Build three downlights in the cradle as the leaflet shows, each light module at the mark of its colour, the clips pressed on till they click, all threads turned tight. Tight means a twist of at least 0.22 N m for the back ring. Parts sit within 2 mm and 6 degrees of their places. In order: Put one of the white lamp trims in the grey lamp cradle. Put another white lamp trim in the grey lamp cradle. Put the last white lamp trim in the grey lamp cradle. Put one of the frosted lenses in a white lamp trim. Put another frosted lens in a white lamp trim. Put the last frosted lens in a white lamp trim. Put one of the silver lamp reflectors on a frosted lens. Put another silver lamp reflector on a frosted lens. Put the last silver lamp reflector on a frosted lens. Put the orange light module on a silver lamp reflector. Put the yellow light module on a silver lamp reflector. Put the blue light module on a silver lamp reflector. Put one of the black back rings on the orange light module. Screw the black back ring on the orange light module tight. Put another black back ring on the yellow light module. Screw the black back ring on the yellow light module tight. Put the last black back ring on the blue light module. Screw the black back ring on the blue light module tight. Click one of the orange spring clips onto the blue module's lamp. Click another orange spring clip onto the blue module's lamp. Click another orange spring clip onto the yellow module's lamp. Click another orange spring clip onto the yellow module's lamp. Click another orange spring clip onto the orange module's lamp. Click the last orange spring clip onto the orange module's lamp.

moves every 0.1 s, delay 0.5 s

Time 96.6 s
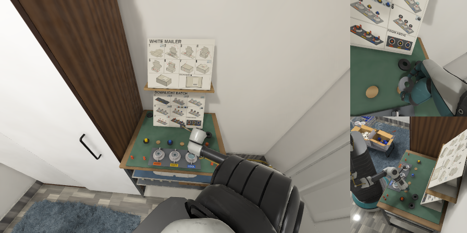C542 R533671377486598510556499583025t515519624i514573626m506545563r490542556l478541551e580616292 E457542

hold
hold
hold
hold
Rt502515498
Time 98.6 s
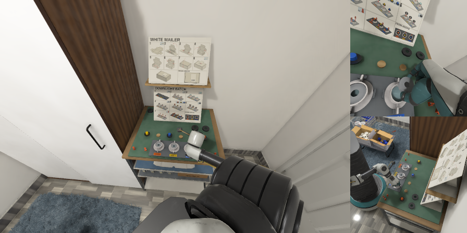C542 R526671369485598508545500589025t515519624i514573626m506545563r490543556l478541551e579619285 E457542

R499499500
hold
hold
R498500499
R498502498
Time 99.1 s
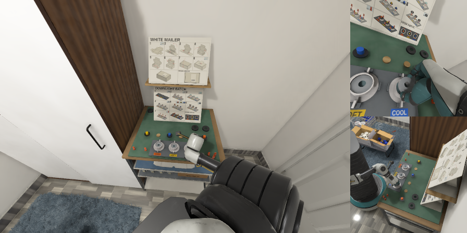C542 R525673368484598508543500590025t515519624i514573626m506545563r490543556l478541551e577621282 E457542

R498504498
R498504499
R499504500
R499504500
R499503500
R498502500
hold
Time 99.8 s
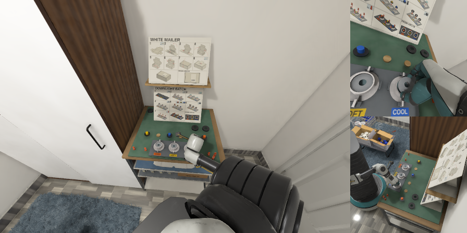C542 R525675368484598508542500591025t515519624i514573626m506545563r490543556l478541551e576623281 E457542

R499500500
hold
Rt500515497
hold
hold
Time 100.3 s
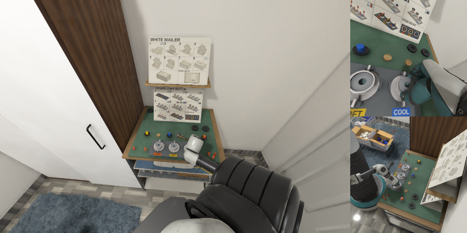C542 R525677368484598508543500590025t515519625i514573626m506545563r490543556l478541551e575624281 E457542

Rt500508499i501492499
Rt501500500i500499500
Rt500498500i500502500
Rt500496500i500504500
Rt500491500i500511500m500499503r500499502l500499502
Rt500491500i501511500m500499507r500497503l500499504
Rt500496500i500505500m500499508r500499505l500499503
Rt500501500m500500506r500499503l501499505
R499495500i500498500m500500505r500500502
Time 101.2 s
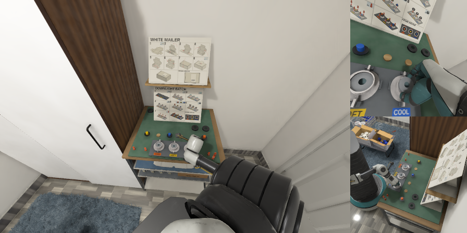C542 R525677368484598508543500590029t515516625i514575626m506545563r490543556l478541551e575624280 E457542

R499490499r500500502l501499504
R499486499r500500502l500500502
R498485500r500500502
R499488500r500500502
Rr500500502
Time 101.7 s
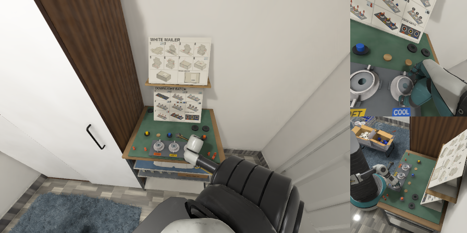C542 R525677368484598508543500590038t515510625i514584626m506543572r490541561l478540557e575623281 E457542

Rr500500502
hold
R498498500
Rt500504500i500496500
R499495500
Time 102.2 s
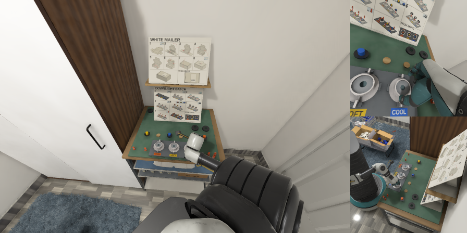C542 R525671368484598508543500590037t515511625i515583626m506543574r490541564l478539559e579620283 E457542

R501491502t500504500i500496500
R511489510499502498500t500500499
R522490519498503496500t501506499i501493499m500500499
R532493528497505495500t500502500i500499500m500500501
R538496532497506494500m500500501
R540498534497506494500
R540500534497506494500
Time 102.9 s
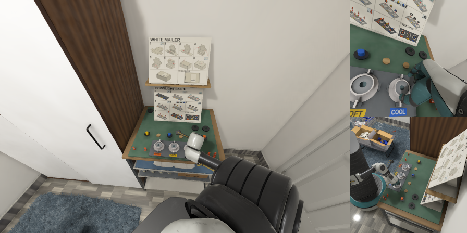C542 R526669368484598508543500590031t515515625i515579626m506543574r490541566l478539559e581617286 E457542

R537504532497506494500
R532509527497505495500
R520511517498503496500
R509508508
R501504501500501499500
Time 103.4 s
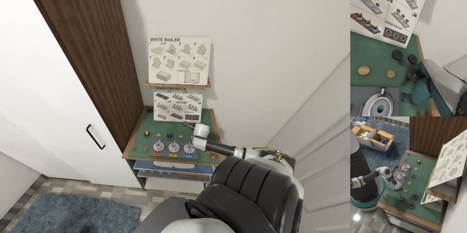C542 R543668382494600503550500586029t515517624i515577626m506543575r490541566l478539559e588601301 E457542

hold
R499499499
hold
hold
R500503499500501500500t500505500i500494500
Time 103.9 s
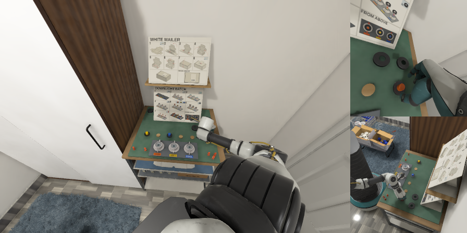C542 R555672392500600500555500583029t515517624i515577626m506543575r490541566l478539559e583606303 E457542

R500508499500503500500
R499513498500504500500t500505500i500494500
R499515498500504500500t500504500i500495500
R499513498t500504500
R500510499t500505499i500493498m500500499
R500505500t500502500i500499500m499500500
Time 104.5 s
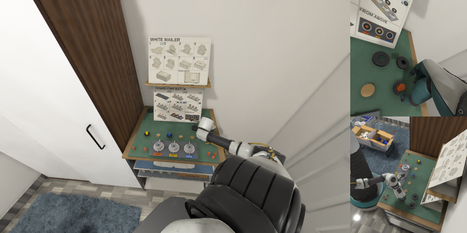C542 R555674392500600500557500582023t515520624i515573626m506543575r490541566l478539559e581608302 E457542

R499502499i500501500
R499500499
hold
Rm501500500
R499498500
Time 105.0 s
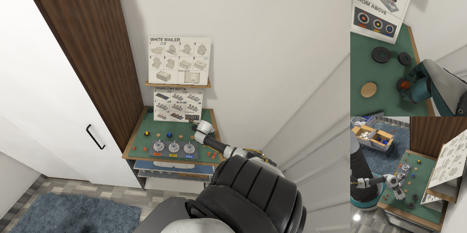C542 R556680392500600500560501580014t515526624i515566625m506543574r490541566l478539559e576614300 E457542

hold
Rt500505500i500495500
hold
Rt500505500i500495500
Rt500505500i500495500
Rt500501500i500499500
Rt500508497i501491497m500500499r500500499l501500499
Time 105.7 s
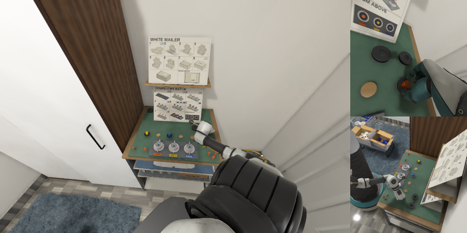C542 R555681392500600500560500580015t515526624i515568625m507543574r490541566l478539559e576614300 E457542

Rt502516494i503484494m500500497r500500497l501500497
Rt502521492i504479492
R499495499i503481493m500500497r500500497l501500497
R498489499500499500500i503480492m500500497r500500497
R490483497500496499500m500500497l500500498
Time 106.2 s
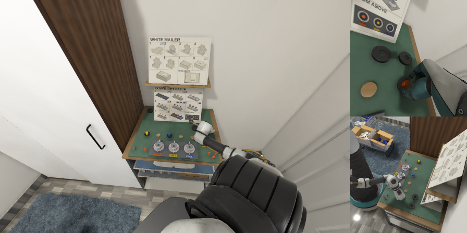C542 R555681392500600500560500580007t515530625i515562626m507543574r490541565l478539559e576614300 E457542

R477480494500493500500m500500497r500500497l500500498
R462480491500490500500
R451484489500488500500m500500497r500501497l500501498
R443489487500486500500
R441494487500486500500m500500497l500501498
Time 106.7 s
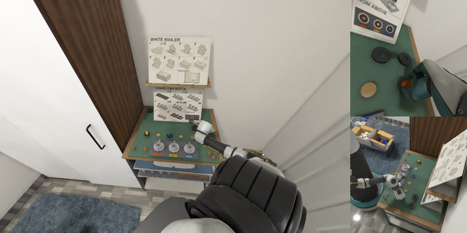C542 R554678391500600500559500581006t515532624i516562625m507544569r490540561l479540555e578612300 E457542

R441496487500486500500m500500497r500501499
R442497487500487500500
R442497486500487500500m500501499r499501499l500501499
R442497486500486500500
R442497486500486500500
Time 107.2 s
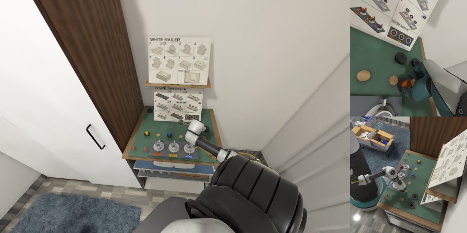C542 R529671386500600500539500592006t515532624i516562625m507544565r490541557l478541552e569622297 E457542

R443497487500486500500
R443497487500486501500
R443498487500486501500
R445499487500487500500
R448501487500488500500
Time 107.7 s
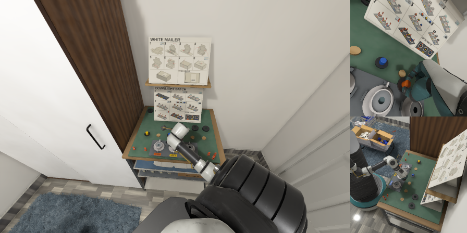C542 R503670380500600500519500598006t515532624i516562625m507545563r490542556l478542551e544634290 E457542

R460503490500491500500
R477505494500494501500
R492504497
hold
hold
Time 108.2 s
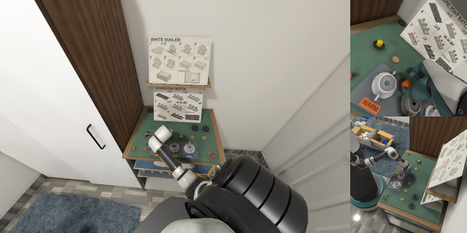C542 R476670374500600500496500600006t515532624i516562625m507545563r490542556l478542551e520637283 E457542

Rt503519493r500501500
hold
hold
hold
hold
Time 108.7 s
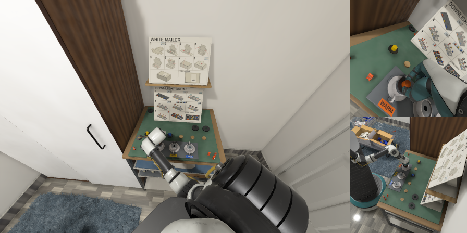C542 R470672372500600500491500600006t515532624i516562625m507545563r490542556l478542551e516637282 E457542

R501498499
hold
R500498499
hold
hold
hold
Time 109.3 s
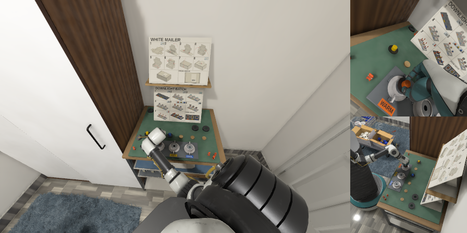C542 R470672372500600500491500600006t516532624i516562625m507545563r490543556l478542551e516637282 E457542

R500500499
R500501500
R500502499
R500502499
R500503499
R500503499
R500503499
R499503499
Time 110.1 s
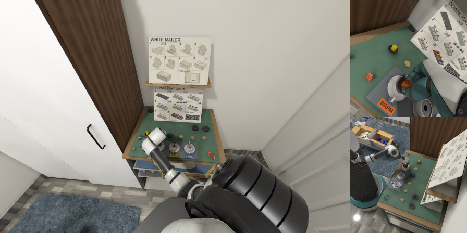C542 R470673373500600500491500600006t516532624i516562625m507545563r490543556l478542551e517637282 E457542

R499502499
hold
R500500499
hold
hold
